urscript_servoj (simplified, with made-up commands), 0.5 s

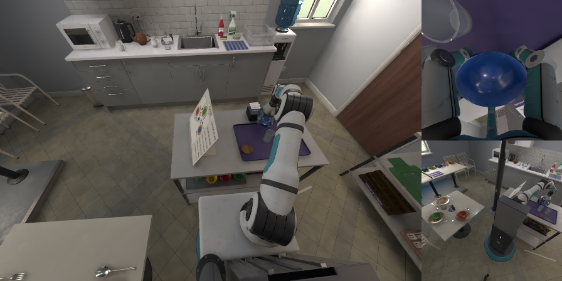R joints 25 61 59 1 57 -26, 710 -290 196, 5 0 -100, 100 0 5, 114, tips 0 -67 147, 59 -20 146, 38 51 146, -38 51 146, -60 -20 146. Torso joints 751. Base. Head -5 54. Camera 17 178 947, 58 -5 -81, -9 -100 0
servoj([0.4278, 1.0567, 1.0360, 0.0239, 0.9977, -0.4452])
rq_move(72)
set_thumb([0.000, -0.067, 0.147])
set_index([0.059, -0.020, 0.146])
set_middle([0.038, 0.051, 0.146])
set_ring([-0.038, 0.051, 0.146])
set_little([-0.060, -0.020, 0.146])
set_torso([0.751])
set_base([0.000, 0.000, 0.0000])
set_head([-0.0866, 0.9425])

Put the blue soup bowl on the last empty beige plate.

servoj([0.4877, 0.7840, 1.3467, 0.0363, 0.9621, -0.4946])
rq_move(95)
set_thumb([0.000, -0.060, 0.147])
set_index([0.046, -0.015, 0.145])
set_middle([0.028, 0.039, 0.145])
set_ring([-0.029, 0.040, 0.145])
set_little([-0.044, -0.013, 0.145])
set_base([0.000, 0.000, -0.0001])
